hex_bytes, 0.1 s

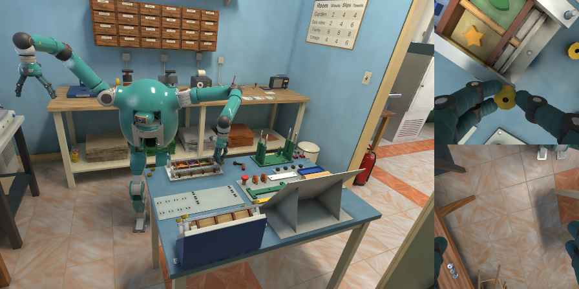R -817 397 1155, 0 100 0, 99 0 17, 126, tips 0 -75 146, 12 74 147, -12 74 147. L 86 720 1230, 2 100 -3, 57 1 82, 15, tips 0 17 144, 12 -13 146, -12 -16 146. Base. Camera 805, 4 45 89, 100 -9 0

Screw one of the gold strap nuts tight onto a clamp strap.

800800800800800800000800800800800800800800800800801800827800800800FFF80081480D8007E680D800800800800800800
